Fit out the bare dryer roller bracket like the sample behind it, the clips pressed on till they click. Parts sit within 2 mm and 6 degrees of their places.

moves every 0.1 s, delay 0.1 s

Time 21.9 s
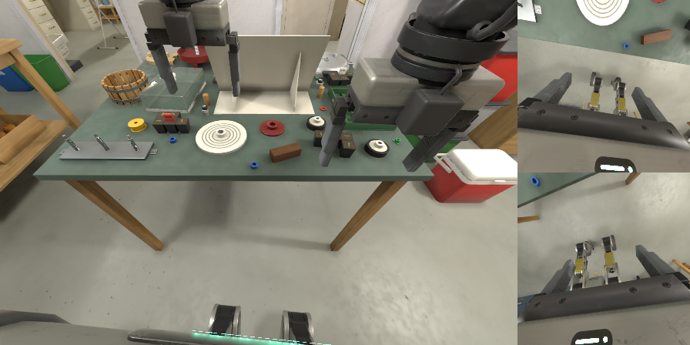C551 R539553297500600500600500493110e609509279 L475546337500600500600500493110e414506301

hold
R500497500 L500497500
R500490500e500491500 L500490500e500491500
R500482500e500482500 L500482500e500482500
R500476500e500477500 L500476500e500477500
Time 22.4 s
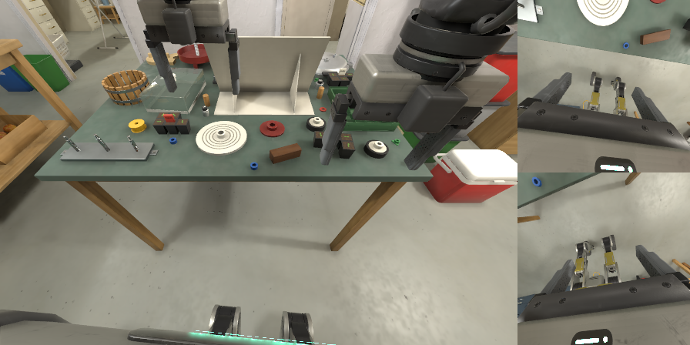C551 R539552297500600500600500493110e608509279 L475546337500600500600500493110e414507300

R500475500e500477500 L500475500e501477500
R500477500e500478500 L500477500e500478500
R500483500e500480500 L500483500e499480500
R500492500e501488500 L500492500e499488500
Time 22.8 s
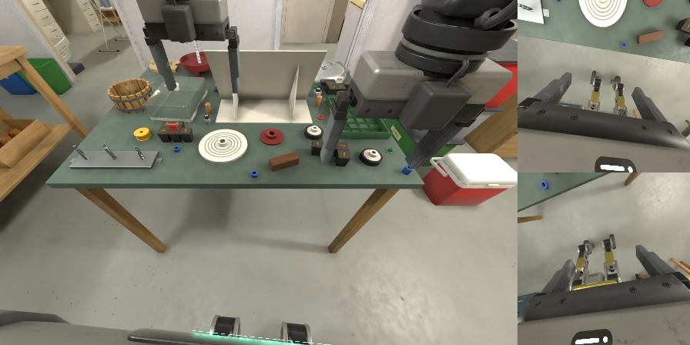C551 R539551297500600500600500493110e608509279 L475545337500600500600500493110e414506301

hold
hold
hold
hold
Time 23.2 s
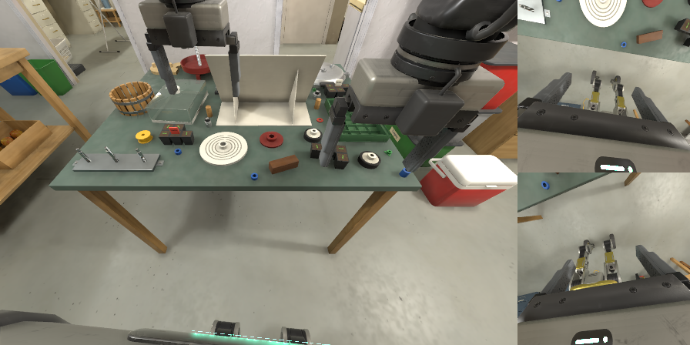C551 R539553297500600500600500493110e609509279 L475547337500600500600500493110e414506301

hold
B500500496
B500500487
B500500476
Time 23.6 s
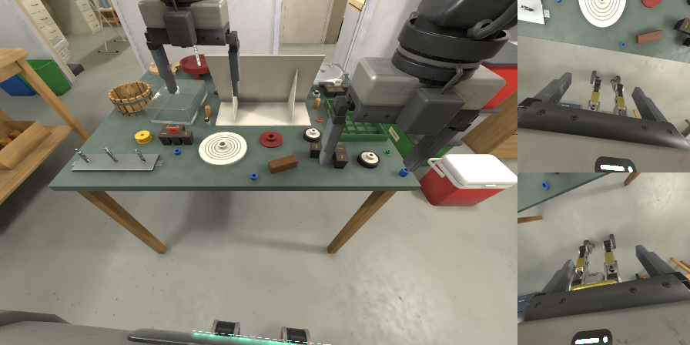C551 R539552297500600500600500493110e608508279 L475546337500600500600500493110e414506300

B500500465
L501500500 B500500455
R501500499 L501500500 B500500446
B500500438
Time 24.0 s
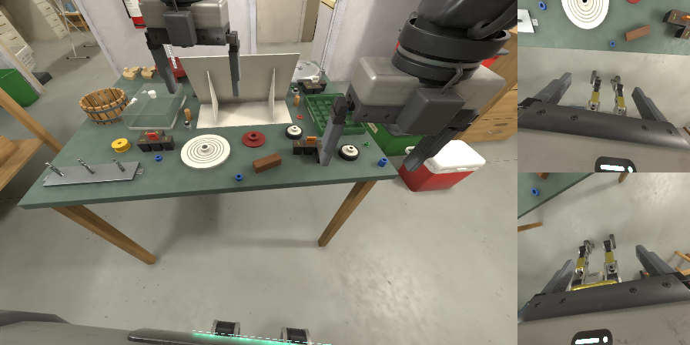C551 R539552297500600500600500493110e607508281 L475546337500600500600500493110e413506299

L501500500 B500500431
B500500427
L501500500 B500500423
B500500421
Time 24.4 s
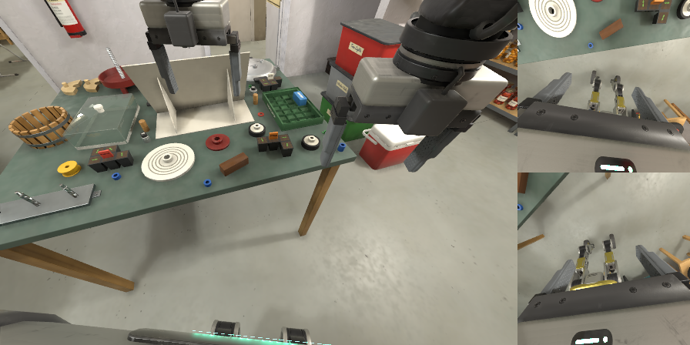C551 R540552297500600500600500493110e607508281 L475546337500600500600500493110e412506298

B500500420
B500500422
B500500424
B500500429
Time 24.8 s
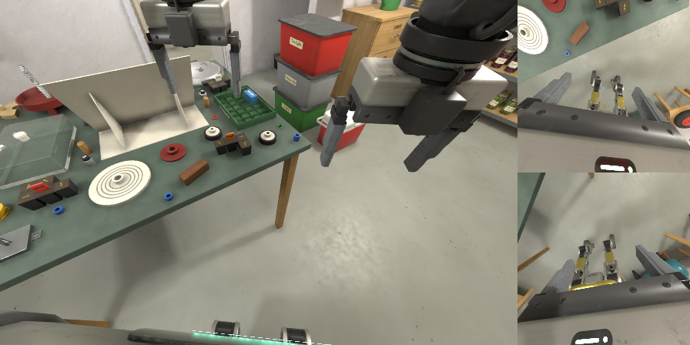C551 R540552297500600500600500493110e607508281 L475546337500600500600500493110e412506298

B500500434
B500500441
B500500450
B500500459
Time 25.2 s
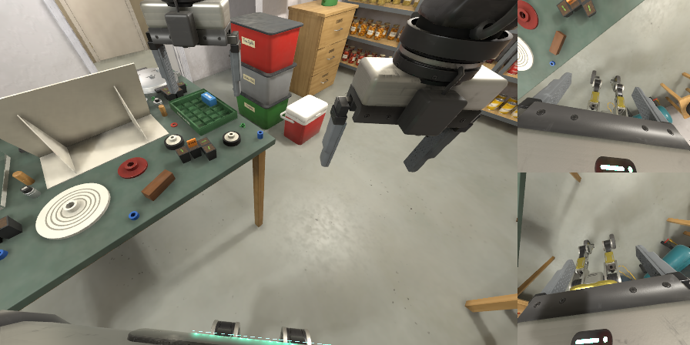C551 R540552297500600500600500493110e608508280 L475546337500600500600500493110e413506299

L499500500 B500500469
B500500480
R499500501 L499500500 B500500491
L498500499 B504500494
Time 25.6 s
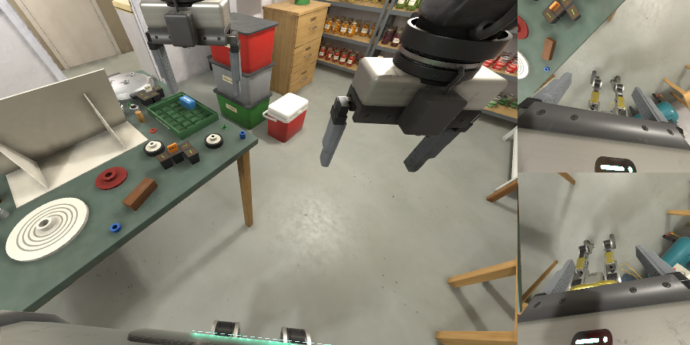C551 R540552297500600500600500493110e608508279 L475546337500600500600500493110e414506300

B511500488
L500500501 B521500477
B531499465
L502501502 B540498455
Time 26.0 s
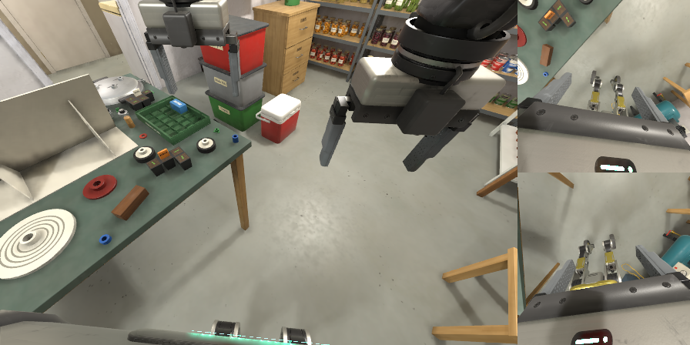C550 R539552297500600500600500493110e608509279 L475546337500600500600500493110e413506298

R501500501 B547498447
R501500500 B554497440
L501500501 B559496433
B564496428
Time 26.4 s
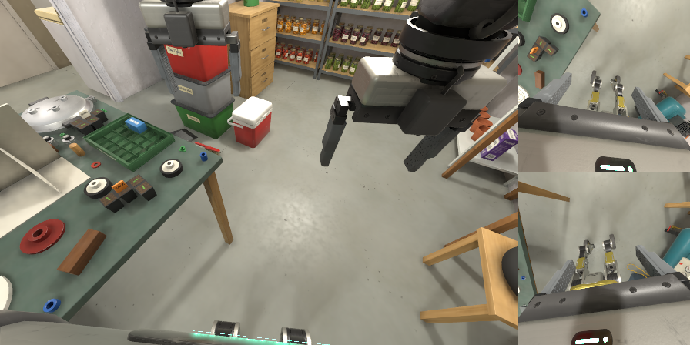C551 R540552297500600500600500493110e607508278 L475546337500600500600500493110e412506295

B567496424
R501500500 B569495422
B569494422
B568495423
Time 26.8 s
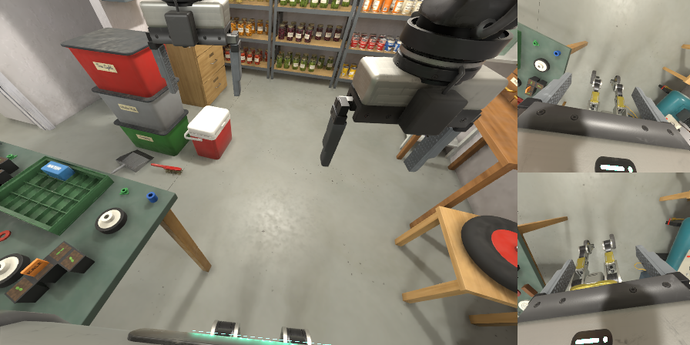C551 R540552297500600500600500493110e607508278 L475546337500600500600500493110e412506294

B565495426
B561496430
B557497436
B551497443
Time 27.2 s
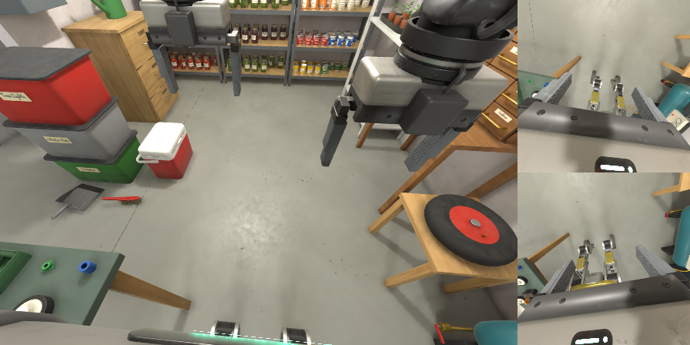C551 R540552297500600500600500493110e607508278 L475546337500600500600500493110e412506295

B544498451
R500500499 B535499459
R499500499 L499499498 B526499469
B517499480
